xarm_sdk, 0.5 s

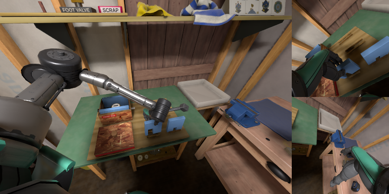R 398 -417 273, 0 0 -100, 100 0 0, 96, tips 15 -12 123, 21 106 124, 4 106 125, -13 107 122, -28 104 102. L 418 113 135, 0 0 -100, -84 -54 0, 14, tips 16 -32 124, 22 -61 125, 4 -61 125, -12 -60 122, -28 -59 109. Base. Camera 93 32 566, 73 29 -62, 36 -93 -1
right.set_servo_cartesian([397.5, -416.6, 273.2, -179.9, 0.0, 90.0])
right.set_gripper_position(850)
right.move_thumb(15.0, -12.0, 123.1)
right.move_index(21.1, 105.7, 124.2)
right.move_middle(4.0, 106.3, 125.3)
right.move_ring(-12.5, 106.7, 121.6)
right.move_little(-28.1, 104.4, 102.2)
left.set_servo_cartesian([417.5, 112.8, 135.4, 179.9, 0.1, -57.3])
left.set_gripper_position(121)
left.move_thumb(15.9, -32.1, 123.6)
left.move_index(21.6, -60.8, 125.1)
left.move_middle(3.8, -60.6, 125.1)
left.move_ring(-12.2, -59.7, 121.7)
left.move_little(-27.6, -59.1, 109.5)
base.move(0.0, 0.0, 0.0)

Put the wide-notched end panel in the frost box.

right.set_servo_cartesian([397.3, -416.7, 274.6, -179.9, -0.1, 90.0])
left.set_servo_cartesian([418.2, 119.3, 238.6, 179.8, 0.0, -74.5])
left.set_gripper_position(0)
left.move_thumb(15.8, -45.4, 119.7)
left.move_index(20.3, -52.5, 122.2)
left.move_middle(4.7, -57.5, 123.0)
left.move_ring(-11.8, -56.4, 120.7)
left.move_little(-27.5, -59.6, 109.4)
base.move(0.0, 0.1, 0.0)
